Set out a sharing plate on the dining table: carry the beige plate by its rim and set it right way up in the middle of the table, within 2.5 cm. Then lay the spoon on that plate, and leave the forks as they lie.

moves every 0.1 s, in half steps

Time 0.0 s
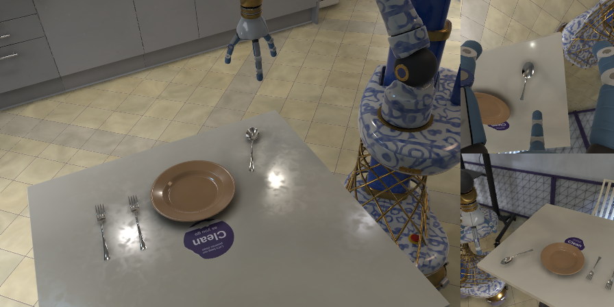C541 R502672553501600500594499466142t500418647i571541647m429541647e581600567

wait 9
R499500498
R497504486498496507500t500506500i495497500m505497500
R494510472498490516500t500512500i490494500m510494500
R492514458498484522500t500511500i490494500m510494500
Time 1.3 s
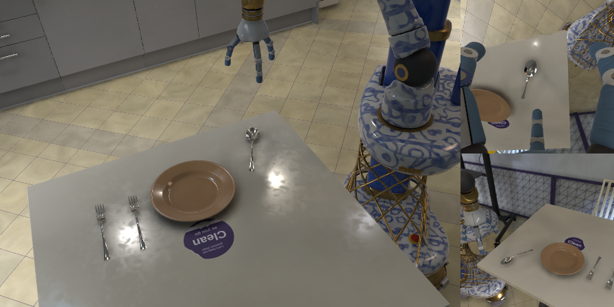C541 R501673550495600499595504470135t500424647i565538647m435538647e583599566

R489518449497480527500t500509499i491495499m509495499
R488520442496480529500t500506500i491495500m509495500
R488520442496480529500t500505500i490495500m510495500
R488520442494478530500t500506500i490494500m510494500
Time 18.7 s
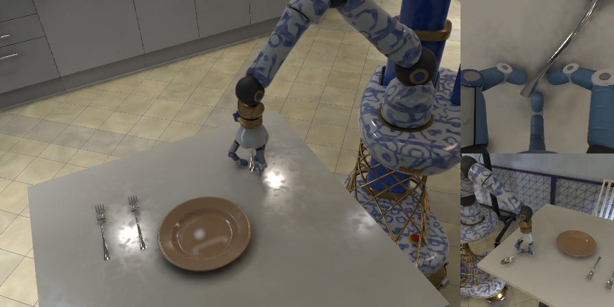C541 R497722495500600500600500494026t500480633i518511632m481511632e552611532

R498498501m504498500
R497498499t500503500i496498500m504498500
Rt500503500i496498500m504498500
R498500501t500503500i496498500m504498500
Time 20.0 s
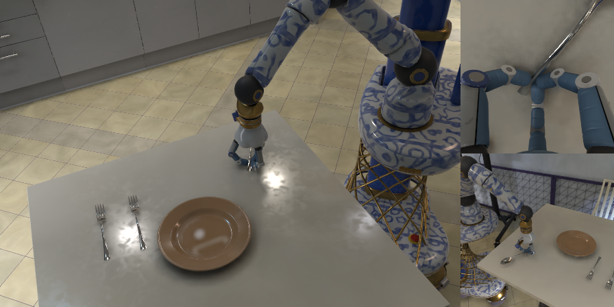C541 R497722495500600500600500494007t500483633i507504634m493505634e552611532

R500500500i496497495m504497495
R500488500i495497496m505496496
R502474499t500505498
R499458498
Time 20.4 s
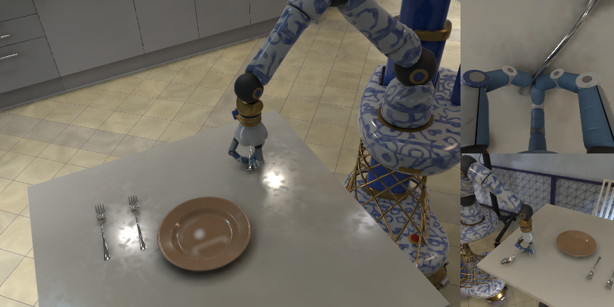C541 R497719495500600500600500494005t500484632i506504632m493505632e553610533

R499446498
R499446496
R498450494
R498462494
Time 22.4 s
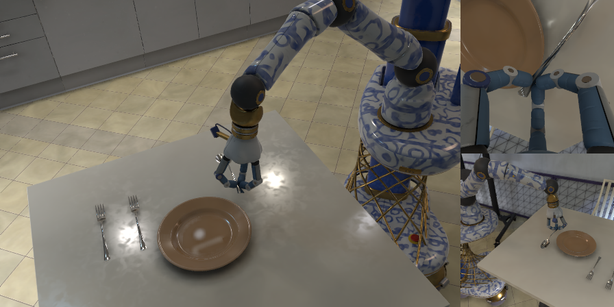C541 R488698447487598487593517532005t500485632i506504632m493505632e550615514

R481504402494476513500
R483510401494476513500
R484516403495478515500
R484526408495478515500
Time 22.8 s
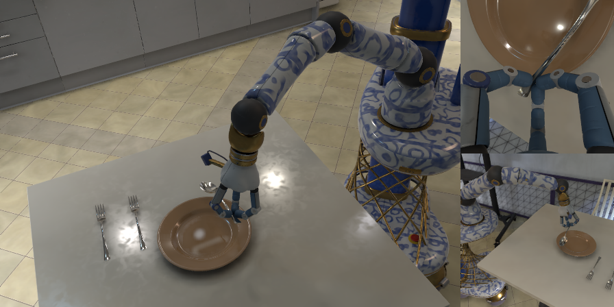C541 R484700425481596481584526548005t500485632i506504632m493505632e547625501

R484534414495480515500
R487540439495486510500
R492542462497492508500
R495536482
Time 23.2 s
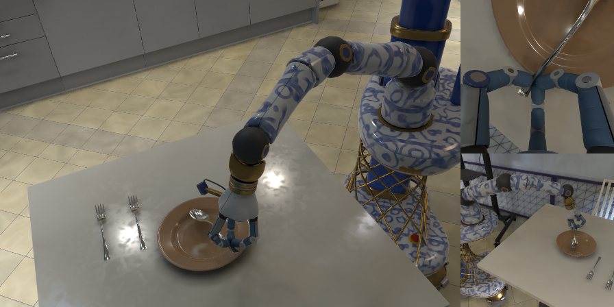C541 R482709413477595477577532555005t500485632i506504632m493505632e546636491

R498528494
R500524500500500500500
R501522502
R501512502
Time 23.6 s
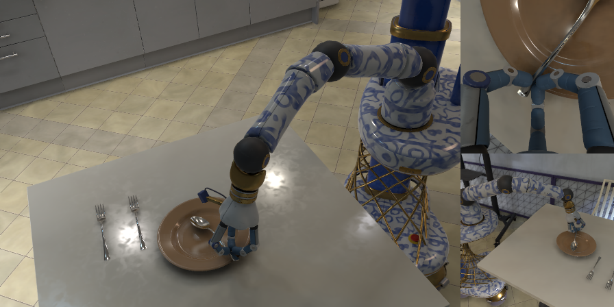C541 R482714413477595477577532555005t500485632i506504632m493505632e545639491

hold
hold
hold
R497498508t500503498i498498497m503497497
R496498517t500498499i504502499m496501499
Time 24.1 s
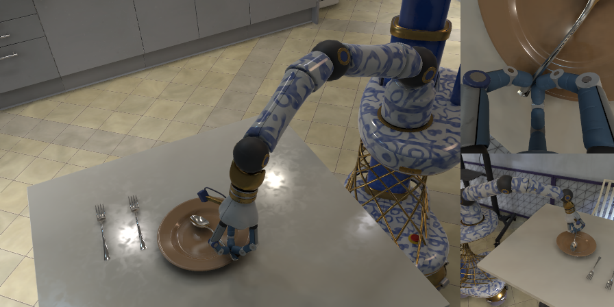C541 R481714414477594477577532555005t500485632i506504632m493505632e545638491

R499498520t500493501i512506500m489505500
R505498518t500492502i514508501m486507501e496486523
R510484513t500494501
R511466511
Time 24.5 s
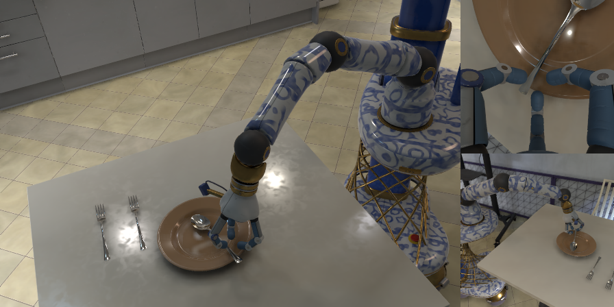C541 R482712417477594477577533555029t500477633i519511632m481511633e544635495

R517446511m498501500
R521434515
R526424524
R532422528
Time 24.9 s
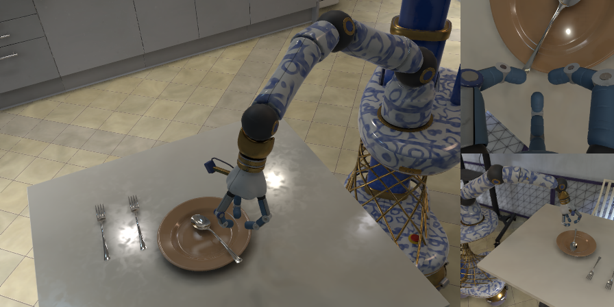C541 R487697421476594477577533554031t500476633i520512633m480512633e548624500

R536430531
R535446529
R526464524
R520476518
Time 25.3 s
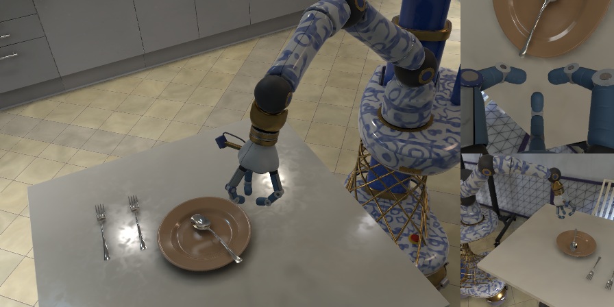C541 R494687427476594477577533554031t500476633i520512633m480512633e554613507

R510488509
hold
hold
hold
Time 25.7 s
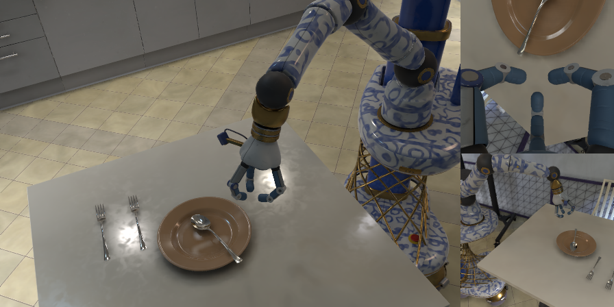C541 R495686428477594477577532554031t500476633i520512633m480512633e555612509

hold
hold
hold
hold
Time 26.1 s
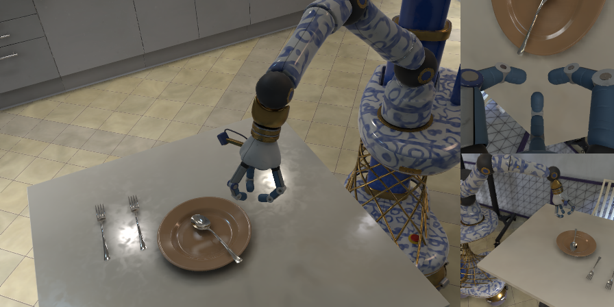C541 R495686428477594477577532555031t500476633i520512633m480512633e555612509

hold
hold
hold
hold
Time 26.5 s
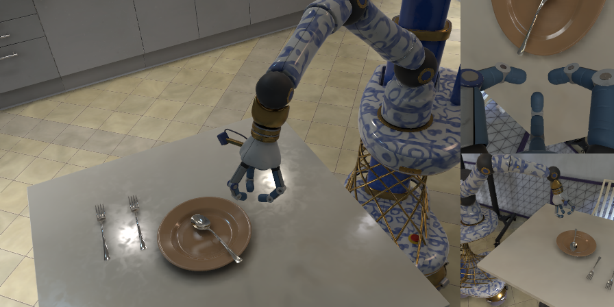C541 R495686428477594477577532555031t500476633i520512633m480512633e555612509

done
